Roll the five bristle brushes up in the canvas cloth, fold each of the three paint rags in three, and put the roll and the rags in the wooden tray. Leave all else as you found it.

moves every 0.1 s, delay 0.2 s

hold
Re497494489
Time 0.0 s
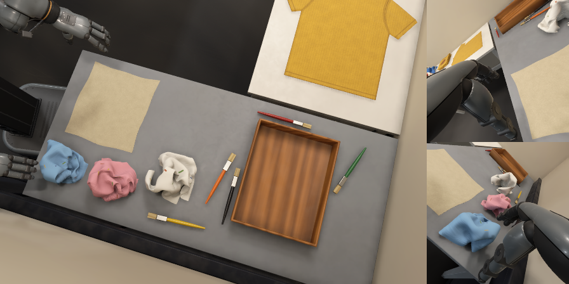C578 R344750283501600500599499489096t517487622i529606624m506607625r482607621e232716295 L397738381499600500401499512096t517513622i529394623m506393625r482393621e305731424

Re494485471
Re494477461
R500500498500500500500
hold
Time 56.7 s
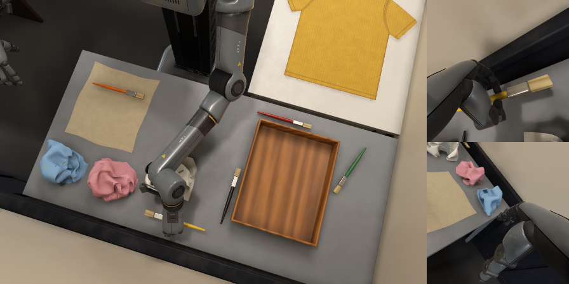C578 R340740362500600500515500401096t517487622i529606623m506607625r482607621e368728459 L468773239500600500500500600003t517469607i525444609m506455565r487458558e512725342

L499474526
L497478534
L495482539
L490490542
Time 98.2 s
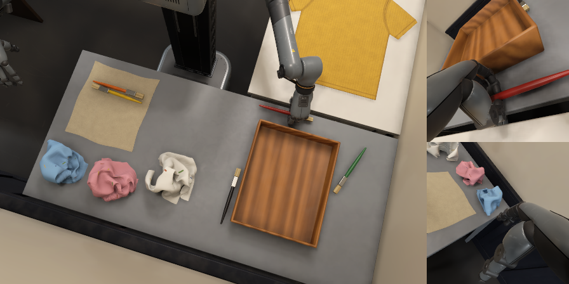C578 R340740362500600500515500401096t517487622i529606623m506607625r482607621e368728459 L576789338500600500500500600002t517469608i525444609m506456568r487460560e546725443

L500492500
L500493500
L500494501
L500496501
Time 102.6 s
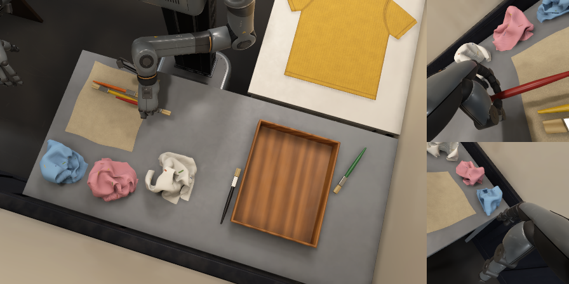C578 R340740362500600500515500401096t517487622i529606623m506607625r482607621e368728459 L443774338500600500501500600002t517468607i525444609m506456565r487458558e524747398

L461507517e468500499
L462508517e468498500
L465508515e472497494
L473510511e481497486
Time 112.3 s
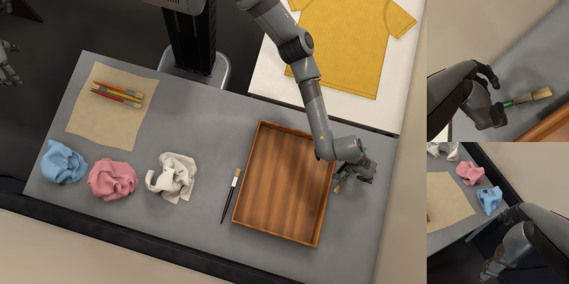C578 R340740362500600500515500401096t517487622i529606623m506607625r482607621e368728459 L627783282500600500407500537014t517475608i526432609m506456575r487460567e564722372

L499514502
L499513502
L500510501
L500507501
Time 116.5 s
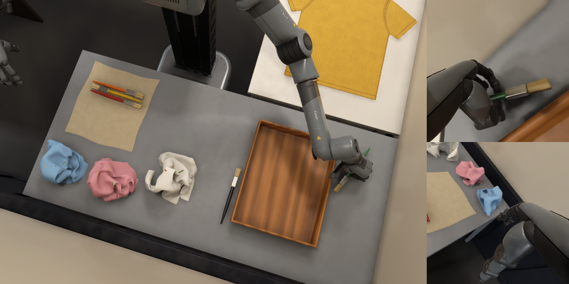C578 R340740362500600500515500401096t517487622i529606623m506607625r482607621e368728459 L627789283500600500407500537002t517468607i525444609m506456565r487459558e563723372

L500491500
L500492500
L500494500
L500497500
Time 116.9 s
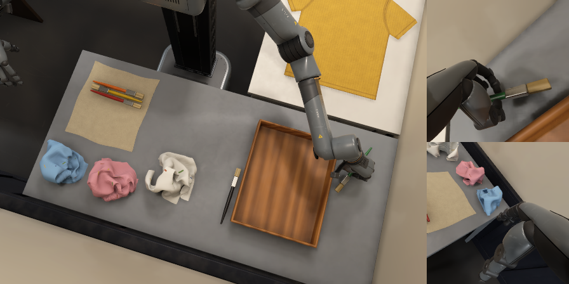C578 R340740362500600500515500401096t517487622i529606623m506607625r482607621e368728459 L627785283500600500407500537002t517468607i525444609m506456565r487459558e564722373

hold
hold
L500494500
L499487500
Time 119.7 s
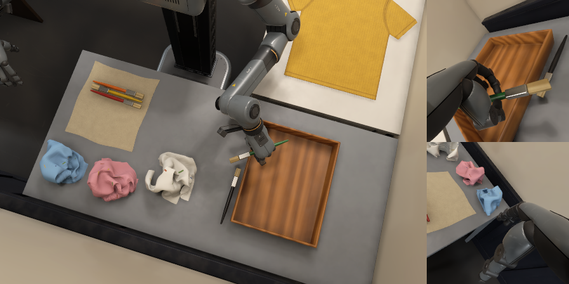C578 R340740362500600500515500401096t517487622i529606623m506607625r482607621e368728459 L535763297500600500437500578002t516468607i525444609m506456565r487459558e558734396

L454503520501509500500
L454502519501509500500e493506499
L454503520500509501500e493505498
L455503520500509501500e491506497
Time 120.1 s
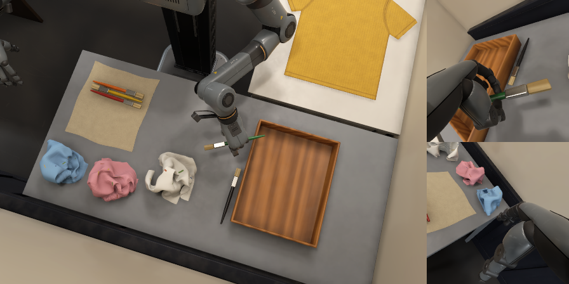C578 R340740362500600500515500401096t517487622i529606623m506607625r482607621e368728459 L515764305500600500448500586002t516468607i525444609m506456565r487459558e555735397

L455502520500509501500e488507495
L455502520500509500500e486507493
L454503520501509500500e484508493
L455503519501509500500e482508492
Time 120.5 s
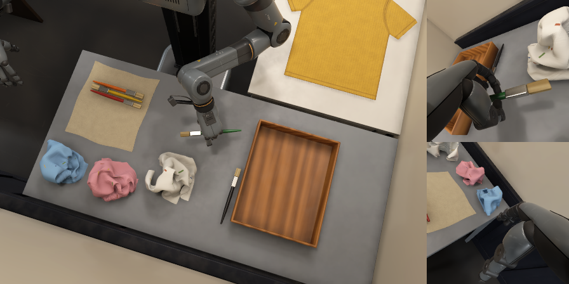C578 R340740362500600500515500401096t517487622i529606623m506607625r482607621e368728459 L494765314500600500460500592002t516468607i525444609m506456565r487459558e551738396

L454503519500509501500e481508492
L454503520500509501500e480508492
L457504521501508500500e478508493
L457505522501507500500e476508494
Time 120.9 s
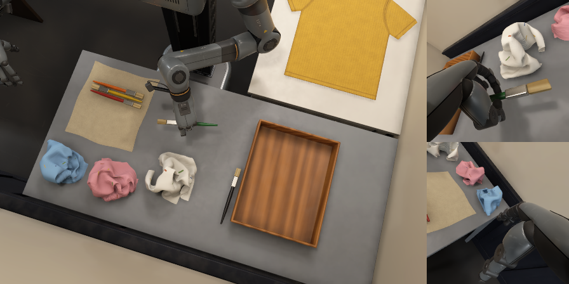C578 R340740362500600500515500401096t517487622i529606623m506607625r482607621e368728459 L474767322500600500473500596002t516468607i525444609m506456565r487459558e543742392

L459506522500505501500
L460506523500503501500
L460507523500503500500
L460507523500503500500
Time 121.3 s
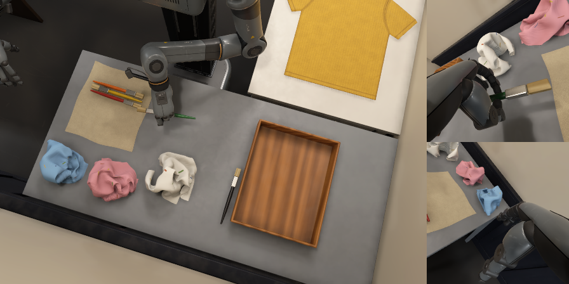C578 R340740362500600500515500401096t517487622i529606623m506607625r482607621e368728459 L455769332500600500482500598002t516468607i525444609m506456565r487459558e533745389

L460507523501503501500e472503498
L460507523501503501500t502497500i500504498m500499500r500499500
L461508523500503500500
L461507523500503500500
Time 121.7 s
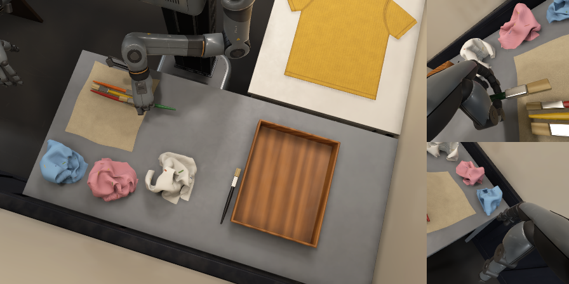C578 R340740362500600500515500401096t517487622i529606623m506607625r482607621e368728459 L437772342500600500487500599002t516468607i525444609m506456565r487459558e520747389

L460507524500503501500
L460507523500504501500e472496495
L464508521e475494483
L471510517501502500500e479493480
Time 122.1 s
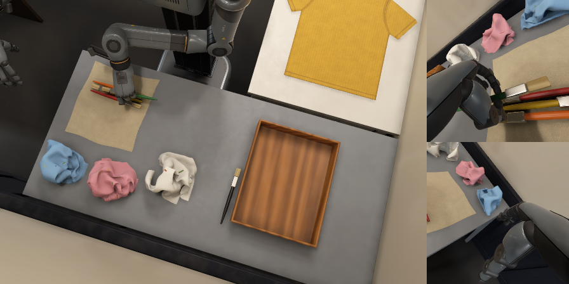C578 R340740362500600500515500401096t517487622i529606623m506607625r482607621e368728459 L419775352500600500491500600003t517469608i525445609m506455565r487458558e506747391

L480514512e485494482
L488515507e492495486
L493513504e496497489
L496508502e498498492
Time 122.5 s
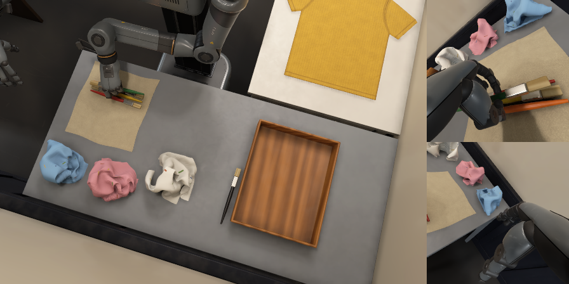C578 R340740362500600500515500401096t517487622i529606623m506607625r482607621e368728459 L408780359501600500494500600003t517469608i525445609m506455565r487458558e496744383

L499504501
hold
hold
hold
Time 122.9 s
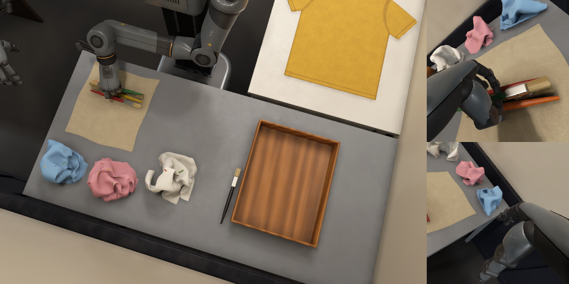C578 R340740362500600500515500401096t517487622i529606623m506607625r482607621e368728459 L406783360500600501494499600003t517469608i525445609m506455565r487458558e495743380

L500501499500501500500t501496498i500503498
L500503499500502500500e502498491
L500506499500504500500e503497487
L500507500500505500500e504498489
L500506500500504500500e504499493
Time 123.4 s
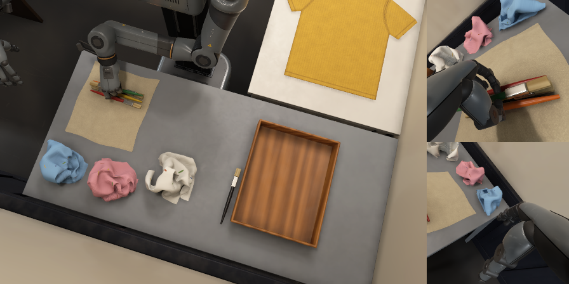C578 R340740362500600500515500401096t517487622i529606623m506607625r482607621e368728459 L406784360500600500496500600002t517469608i525444609m506455565r487458558e495743378

L500504500
L500502500500501501500
hold
hold
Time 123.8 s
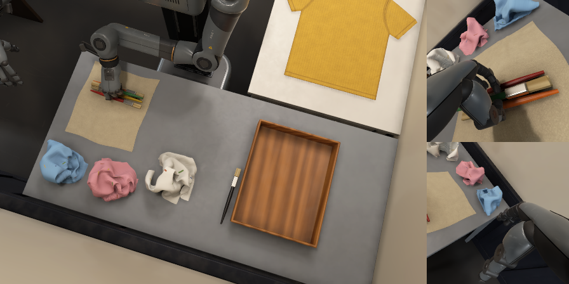C578 R340740362500600500515500401096t517487622i529606623m506607625r482607621e368728459 L406787360500600500501500600002t517469607i525444609m506455565r487458558e497742375

hold
Lt500498499i500502499
Lt500501500i500501500
Li500499500
Lt500502500i500498500
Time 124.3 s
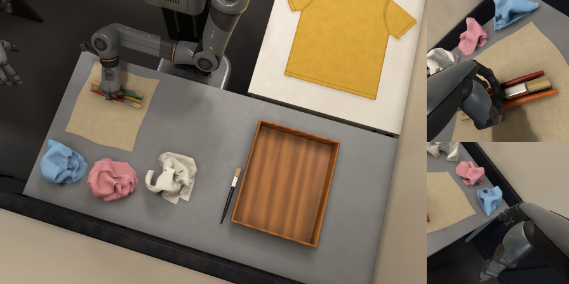C578 R340740362500600500515500401096t517487622i529606623m506607625r482607621e368728459 L406787360499600500501500600003t517469607i525444609m506455565r487458558e497742375

Lt500502500i500497500
Lt500503500i500497500
Lt501504500i501492500m500501504r500501503
Lt500501500m500500506r500501505
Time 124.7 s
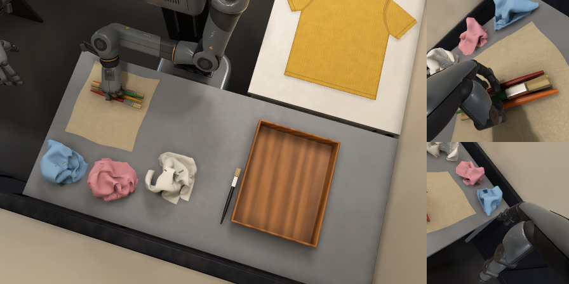C578 R340740362500600500515500401096t517487622i529606623m506607625r482607621e368728459 L406787360499600500501500600006t517471608i525442609m506455565r487458558e497742375

Lm500501507r500501506
Lt500499500m500500505r500501505
Lm500500504
Lr500500502
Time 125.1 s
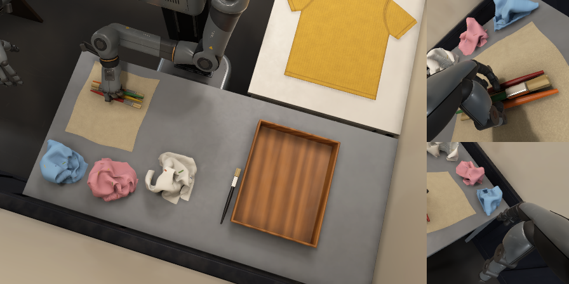C578 R340740362500600500515500401096t517487622i529606623m506607625r482607621e368728459 L406787360499600500501500600012t517473608i526435609m506456571r487459563e497742375

hold
hold
L500497500
L500493500
L500487499
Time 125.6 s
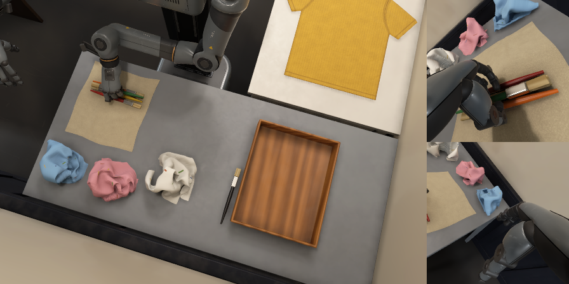C578 R340740362500600500515500401096t517487622i529606623m506607625r482607621e368728459 L406787360499600500501500600011t517473608i526434609m506456575r487460566e497742375

L501484499
L501482499
L501483499500499499500
L500486500
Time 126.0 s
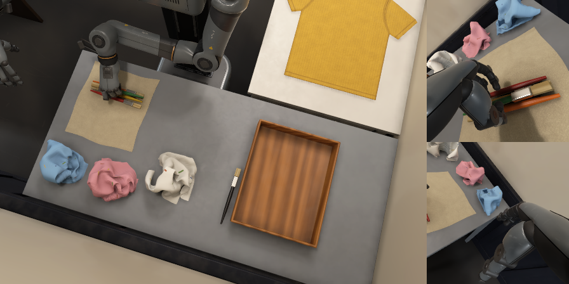C578 R340740362500600500515500401096t517487622i529606623m506607625r482607621e368728459 L406781359499600500501500600011t517473608i526434609m506456575r487460566e497742375

L500491500
L500496500
hold
hold
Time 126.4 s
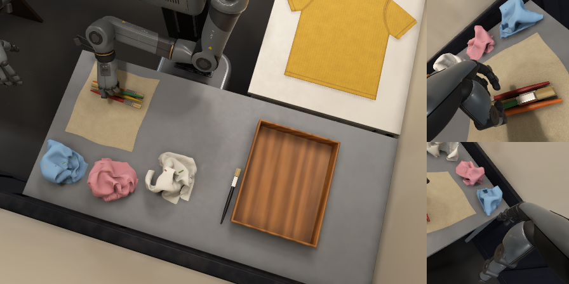C578 R340740362500600500515500401096t517487622i529606623m506607625r482607621e368728459 L407776359500600500500500600011t517473608i526434609m506456575r487460566e496742375

L508498495500498500500t500503500i500497500
L517496490500496500500t500508501i501492500e514502494
L529494483500494500500t500514503i501487502e522503493
L537492477500491500500t500516510i501484510e528503495
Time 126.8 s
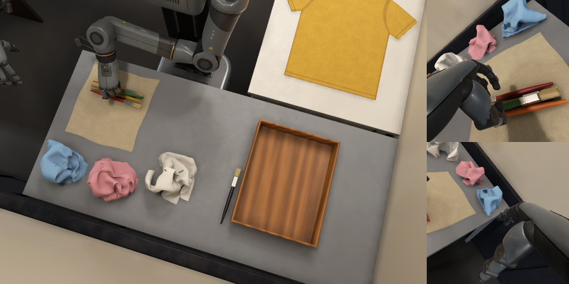C578 R340740362500600500515500401096t517487622i529606623m506607625r482607621e368728459 L409775358500600500498500600014t517475608i526433609m506456575r487460566e497742374

L541491475500490500500t500516513i501486515e530502496
L542490475500490500500t499518512i501483512e531501497
L543490474500490500500t500517506i502483505e531501498
L542491475500490499500t500515500i501485500e529500499
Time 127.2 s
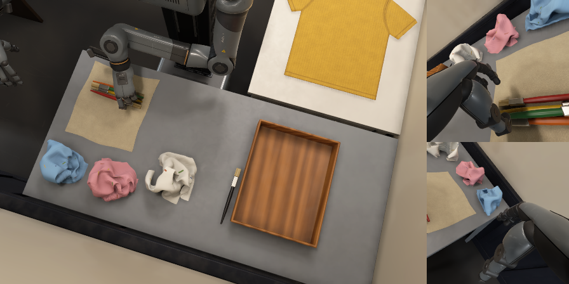C578 R340740362500600500515500401096t517487622i529606623m506607625r482607621e368728459 L425772348499600501486499599043t517494620i527413622m506456575r487460566e508743372

L542491475499490499500e528498500
L542491474499490499500t500505498e528497500
L541491474500489500500e526496501
L540492475500489500500t500501500
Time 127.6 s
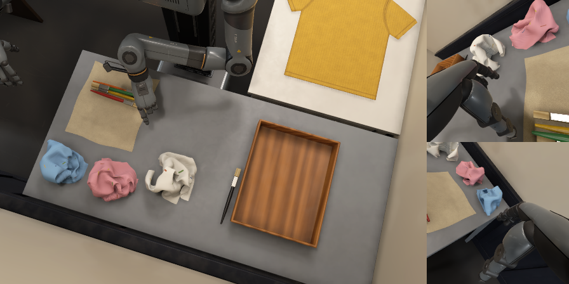C578 R340740362500600500515500401096t517487622i529606623m506607625r482607621e368728459 L444767337499600500471500596069t517511622i529395624m506456575r487460566e522743372

L539494475500487499500e517499508
L537497474500485499500e508503515
L535498474500484499500e501505518
L534499474499484499500e496506517
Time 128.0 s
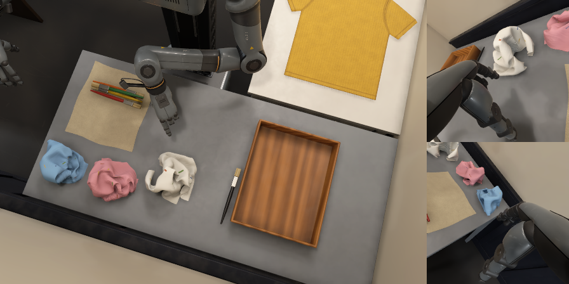C578 R340740362500600500515500401096t517487622i529606623m506607625r482607621e368728459 L462764325499600501453499588071t516513622i529395624m506456575r487460566e532742374

L534499474499483500500e493506514
L534499474499483500500e491505510
L534499474500483499500e489503506
L534499474500483499500e488503503
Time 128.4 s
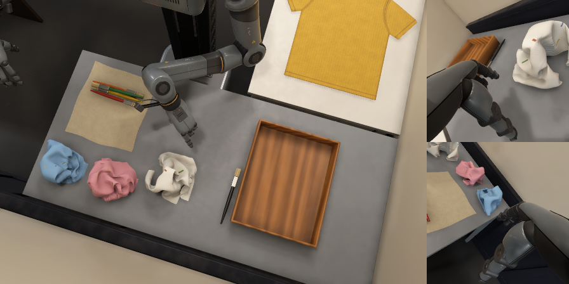C578 R340740362500600500515500401096t517487622i529606623m506607625r482607621e368728459 L475764315499600501435499576071t517513622i529395624m506456575r487460566e531744381

L534499474499483500500e487502499
L534499474499483500500e487501495
L533499473499484499500e487500490
L531499472499484499500e487498486
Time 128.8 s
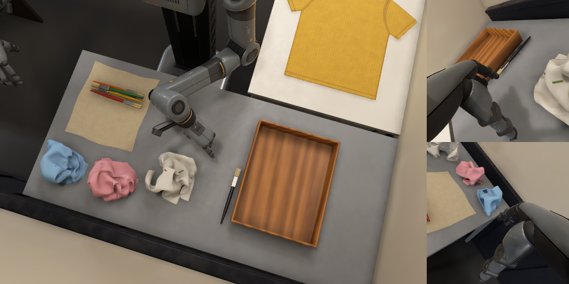C578 R340740362500600500515500401096t517487622i529606623m506607625r482607621e368728459 L493764303499600501416499554071t517513622i529395624m506456575r487460566e526745382

L522501471500486500500
L513504470500488500500
L506505468499489499500
L502505467499489499500
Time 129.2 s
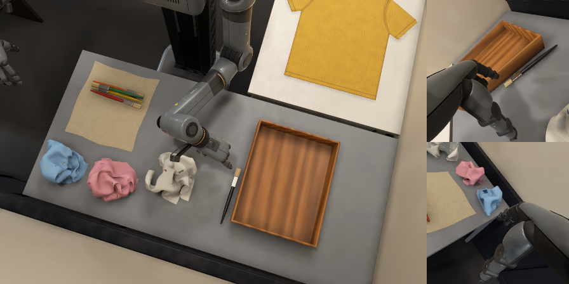C578 R340740362500600500515500401096t517487622i529606623m506607625r482607621e368728459 L504764291499600501406499534071t517513622i529395624m506456575r487460566e520744376

L501506467499490500500
L501507469499491500500
L501508475499492500500
L501509482500494500500
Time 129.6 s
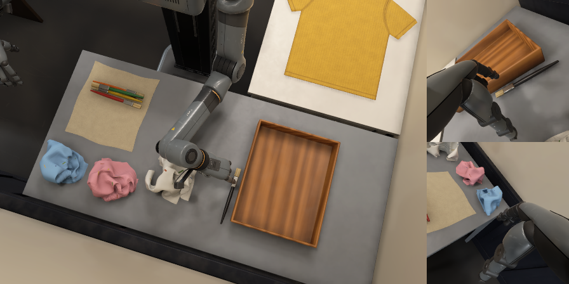C578 R340740362500600500515500401096t517487622i529606623m506607625r482607621e368728459 L505767276500600501402500518071t517513622i529395624m506456575r487460566e514740363

L500509490500497500500
L500507496
L500503500
hold
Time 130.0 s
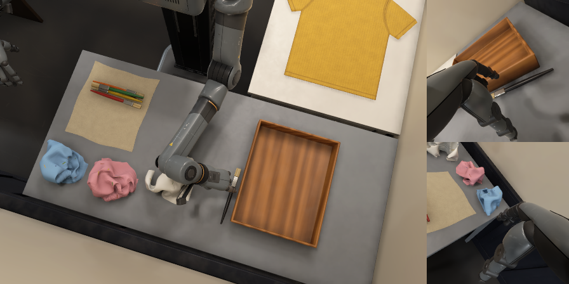C578 R340740362500600500515500401096t517487622i529606623m506607625r482607621e368728459 L506771269500600501401500511071t517513622i529395624m506456575r487460566e510735356

hold
hold
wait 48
L501504500
L501509500
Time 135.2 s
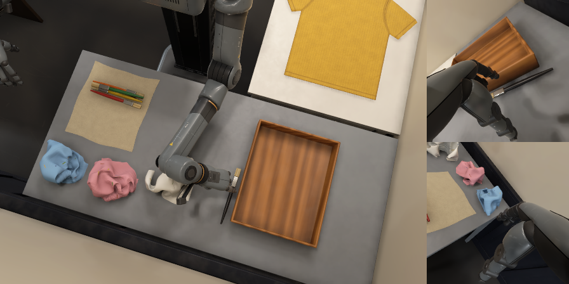C578 R340740362500600500515500401096t517487622i529606623m506607625r482607621e368728459 L506772270500600501401500511071t517513622i529395624m506456575r487460566e510736356

L502514501
L502518501
L502520501
L502519501
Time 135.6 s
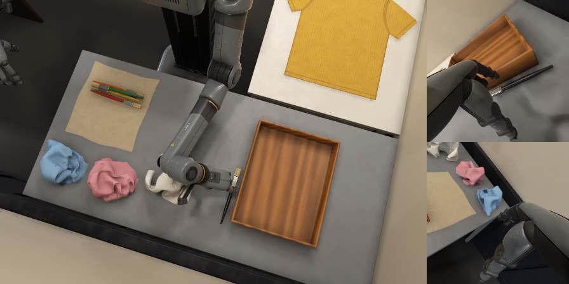C578 R340740362500600500515500401096t517487622i529606623m506607625r482607621e368728459 L506776270500600501401500511071t517513622i529395624m506456575r487460566e510736357

L502516500
L501512500
L500509500
L500507500
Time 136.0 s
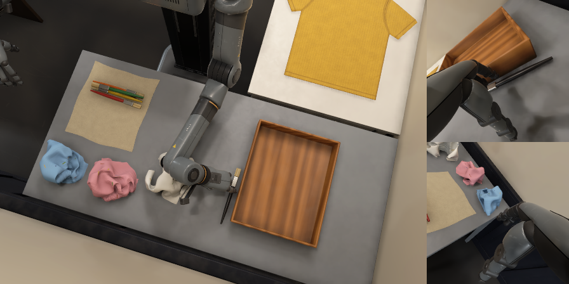C578 R340740362500600500515500401096t517487622i529606623m506607625r482607621e368728459 L507784270500600501401500511071t517513622i529395624m506456575r487460566e510737358

L500505500
L500503500
L500502500
hold
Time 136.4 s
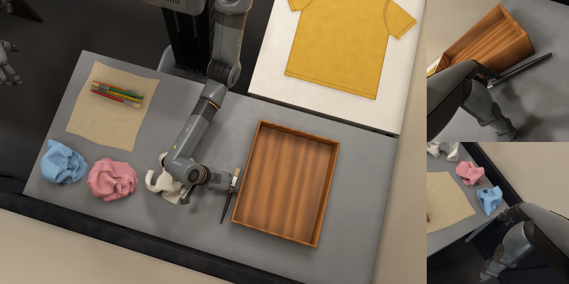C578 R340740362500600500515500401096t517487622i529606623m506607625r482607621e368728459 L507787270500600501401500511071t517513622i529395624m506456575r487460566e510737358

hold
hold
hold
hold
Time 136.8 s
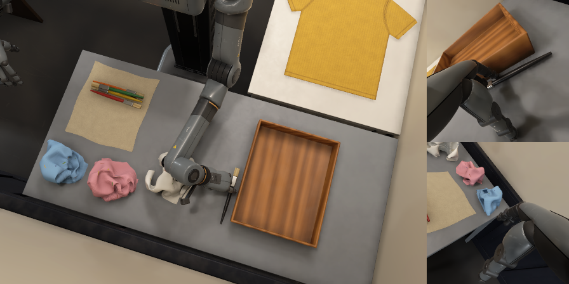C578 R340740362500600500515500401096t517487622i529606623m506607625r482607621e368728459 L507787270500600501401500511071t517513622i529395624m506456575r487460566e510737358

hold
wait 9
Lt500492502i500503501
Lt500486501i499508501
Lt500484498i499511501
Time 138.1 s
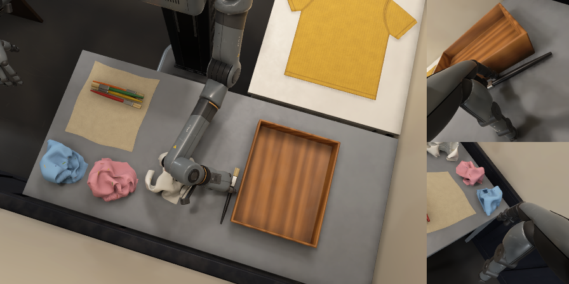C578 R340740362500600500515500401096t517487622i529606623m506607625r482607621e368728459 L507787270500600501401500511071t517513622i529395624m506456575r487460566e510737358

Lt500488495i499512500
Lt500491492i499511494
Lt500495493i499511489
Lt500497494i500505493
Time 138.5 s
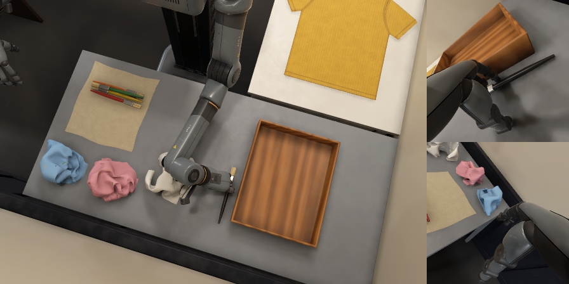C578 R340740362500600500515500401096t517487622i529606623m506607625r482607621e368728459 L507787270500600501401500511047t517495621i528407625m506456575r487460566e510737358

Lt500500499i500501499
L499500501t500496499i500503501m500500499r500500499
Lt500500499i500501497m500500501r500500501e504501500
L499500501t500498499i500502499m500500499r500500499
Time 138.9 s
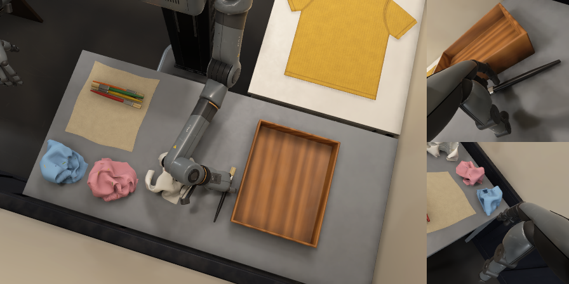C578 R340740362500600500515500401096t517487622i529606623m506607625r482607621e368728459 L507787270500600501401500511037t517490614i527416617m506456575r487460566e510737358

L499500501t500496500i500503500m500500497r500500497
L498500501t500501500i500499499m500500501r500500501
L497500501m500500501r500500502
Lm500500502r500500502
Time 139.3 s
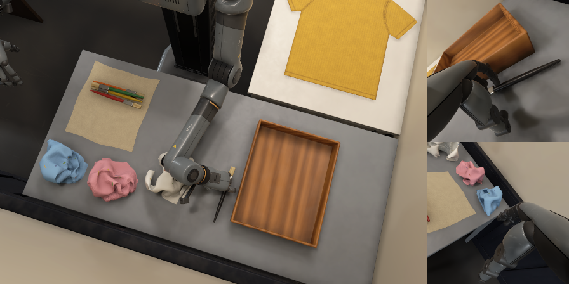C578 R340740362500600500515500401096t517487622i529606623m506607625r482607621e368728459 L506787270500600500401500511033t517487613i527419616m506456573r487459565e510737358

L498499501
L498500501
L498500501
L498500501
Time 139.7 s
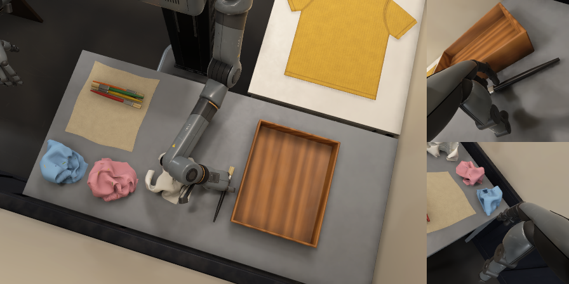C578 R340740362500600500515500401096t517487622i529606623m506607625r482607621e368728459 L505787271500600500401500511036t517489613i527418615m506456575r487460567e510737358

L498500501
Li500501500
L498500501
hold
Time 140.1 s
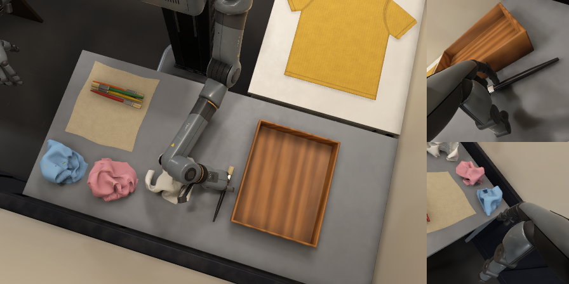C578 R340740362500600500515500401096t517487622i529606623m506607625r482607621e368728459 L505787271500600500401500511036t517489613i527417614m506456575r487460567e510737358

L499500501
hold
L499500500
hold
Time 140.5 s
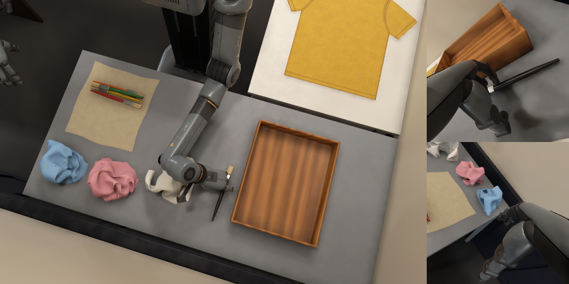C578 R340740362500600500515500401096t517487622i529606623m506607625r482607621e368728459 L504787271500600500401500511036t517489613i527418614m506456575r487460567e509737358

hold
hold
L501500500500499500500
L502499500500498500500i500501500
